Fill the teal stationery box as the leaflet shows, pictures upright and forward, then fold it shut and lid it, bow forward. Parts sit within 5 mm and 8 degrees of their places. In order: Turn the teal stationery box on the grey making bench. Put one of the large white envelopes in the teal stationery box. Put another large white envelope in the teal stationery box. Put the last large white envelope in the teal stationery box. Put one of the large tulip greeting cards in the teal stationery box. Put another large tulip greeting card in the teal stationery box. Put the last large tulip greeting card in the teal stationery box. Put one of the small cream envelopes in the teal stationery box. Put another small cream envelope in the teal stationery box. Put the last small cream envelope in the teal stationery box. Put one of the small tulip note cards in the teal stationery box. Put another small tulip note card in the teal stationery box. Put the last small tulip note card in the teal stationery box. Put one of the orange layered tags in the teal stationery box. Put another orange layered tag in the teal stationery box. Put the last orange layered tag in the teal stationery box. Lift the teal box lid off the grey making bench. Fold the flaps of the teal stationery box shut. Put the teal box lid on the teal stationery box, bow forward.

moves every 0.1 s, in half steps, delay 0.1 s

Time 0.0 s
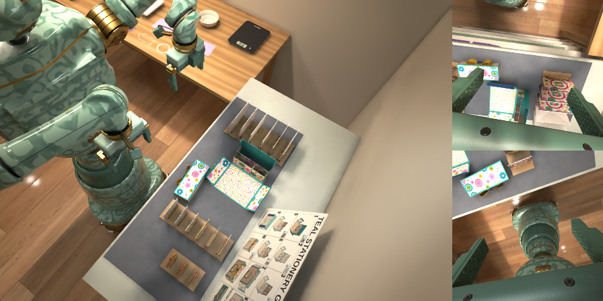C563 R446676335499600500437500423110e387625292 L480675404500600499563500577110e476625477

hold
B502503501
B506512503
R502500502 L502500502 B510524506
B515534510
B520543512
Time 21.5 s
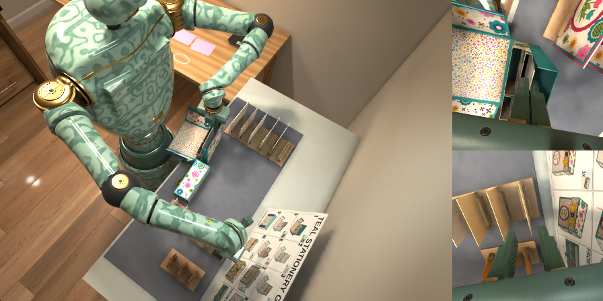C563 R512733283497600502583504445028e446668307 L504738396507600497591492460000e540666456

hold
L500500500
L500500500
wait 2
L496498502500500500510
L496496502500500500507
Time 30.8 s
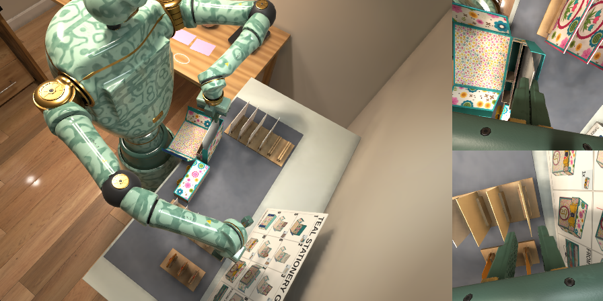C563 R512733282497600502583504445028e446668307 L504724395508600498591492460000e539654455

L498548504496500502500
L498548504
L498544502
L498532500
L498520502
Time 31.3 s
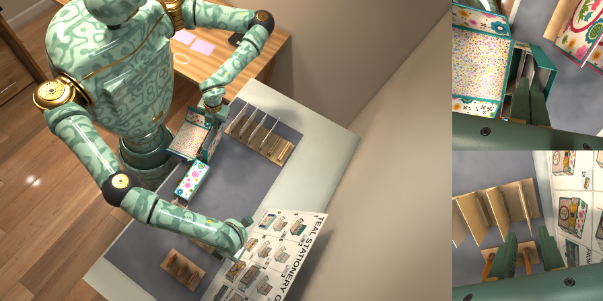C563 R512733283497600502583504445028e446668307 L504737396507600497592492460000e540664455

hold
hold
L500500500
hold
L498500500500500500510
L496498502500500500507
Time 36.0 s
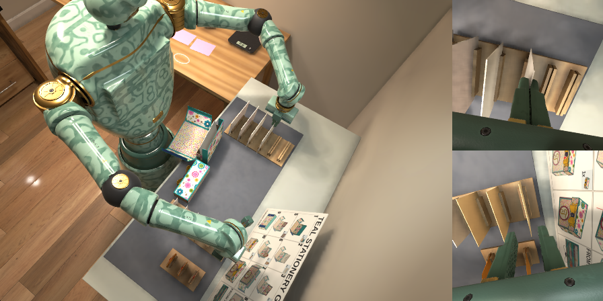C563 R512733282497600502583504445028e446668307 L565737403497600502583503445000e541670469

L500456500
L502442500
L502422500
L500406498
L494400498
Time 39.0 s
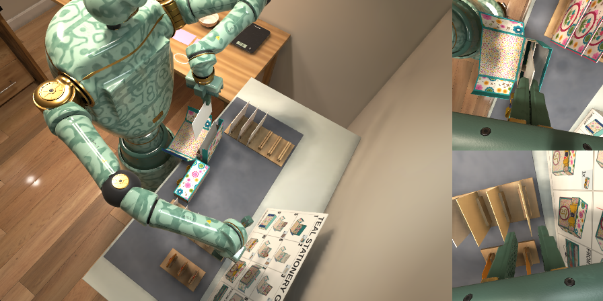C563 R512733283497600502583504445028e446668307 L496707399508600501591492460000e534635455

L502568502
L508552498498500500500
L516532493
L526514489
L531504487
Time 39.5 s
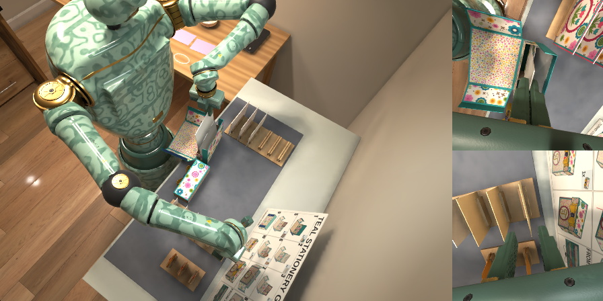C563 R512733283497600502583503445028e446668307 L500717397508600500591492460000e537644454

L528502489
L522502491
L510510494
L500516500
L494518500
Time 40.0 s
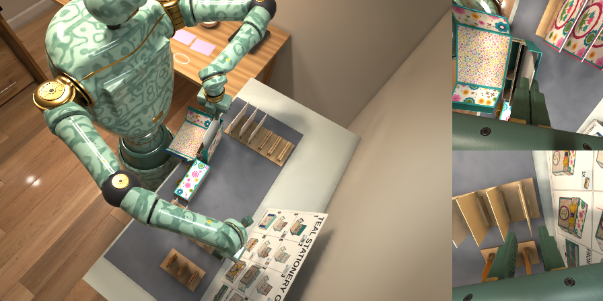C563 R512733282497600502583504445028e446668307 L505719395508600500591492460000e538647455

L494520498
L496526500498500502500
L498534504496500502500
L498544506494500502500
L498550504
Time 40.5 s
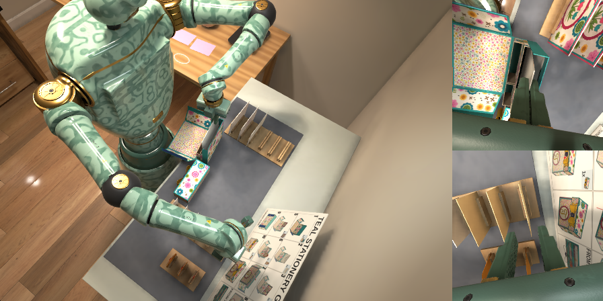C563 R512733283497600502583504445028e446668307 L504728395507600497591492460000e539654455

L498548504
L498542502
L498532500
L498520500
L498510502
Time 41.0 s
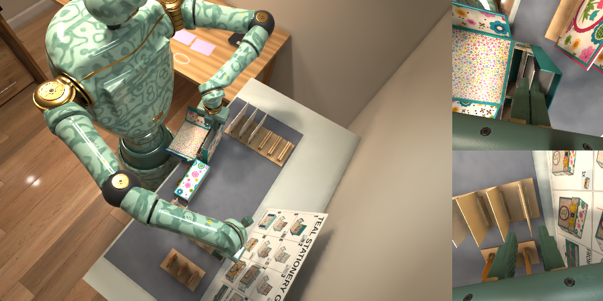C563 R512733283497600502583504445028e446668307 L504739396507600497591492460000e540662454

L498502502
hold
hold
L498498500500500500510
L496496502500500500507
L496486502
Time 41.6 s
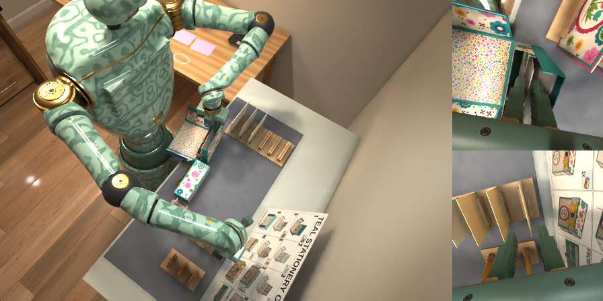C563 R512733282497600502583504445028e446668307 L503739396507600497591492460004e540662454

L496474502
L496456502
L500442504500500500505
L520444509502506504500
L543456514504512506506
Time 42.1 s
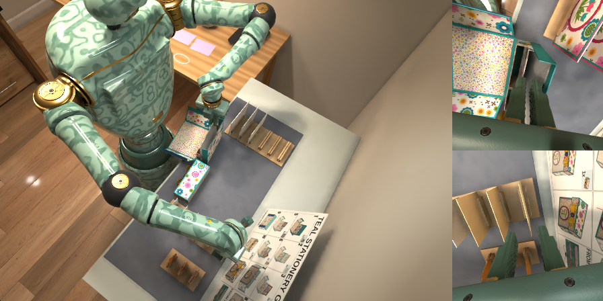C563 R512733282497600502583504445028e446668307 L504727397506600497591493458008e540653458

L571478519506516508500
L591494524506520510506
L599500526506518510500
L599502526504512506504
L601502526502506502500
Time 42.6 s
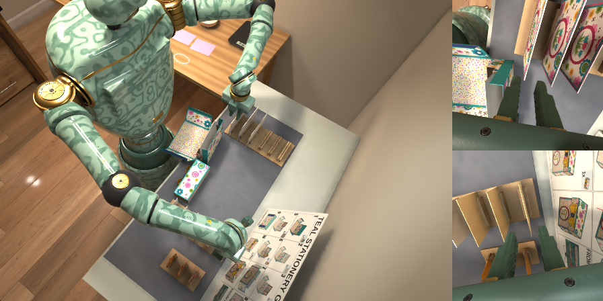C563 R512733283497600502583503445028e446668307 L532724404497600501583503445023e540656474

L599500526502502498504
L593500526500500498500
L585502523
L561502516
L536500511
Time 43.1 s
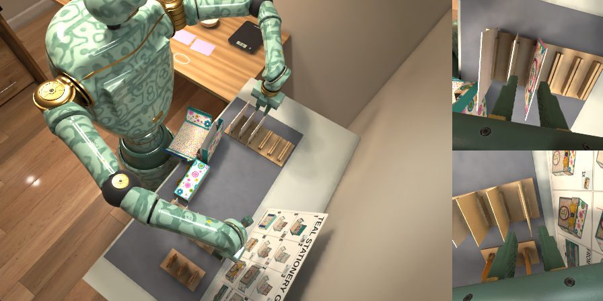C563 R512733283497600502583504445028e446668307 L553725410496600501583503444027e540659480

L516498505
hold
hold
hold
hold
L500508500
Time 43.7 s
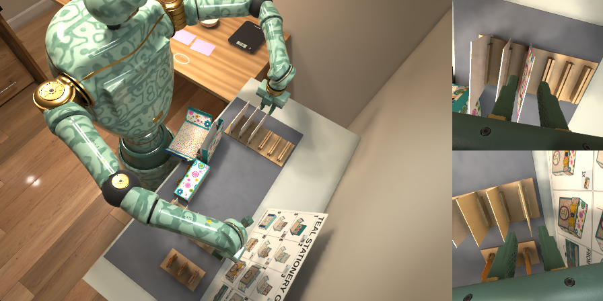C563 R512733283497600502583504445028e446668307 L555725410497600501583503444027e540660480

L500518502
L498530502
L498540502502500500495
L498544502
L498542502
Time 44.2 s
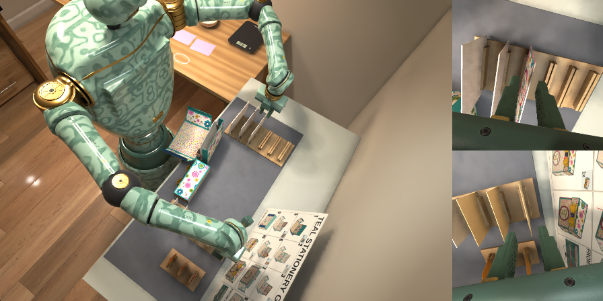C563 R512733283497600502583504445028e446668307 L554734410497600502583504444022e540664479

L498530500
L498520500
L498510500
L498502502498500500497
hold
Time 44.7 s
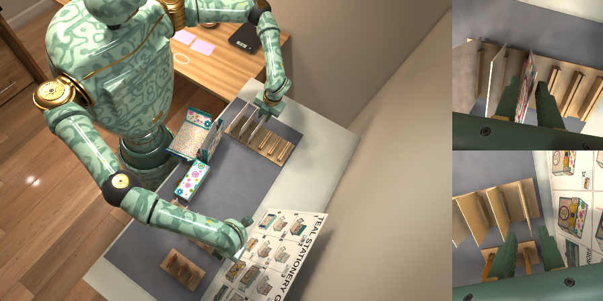C563 R512733282497600502583504445028e446668307 L554739410497600501583503444019e540667479

L498498500500500500481
hold
hold
hold
L500486502
L500472500
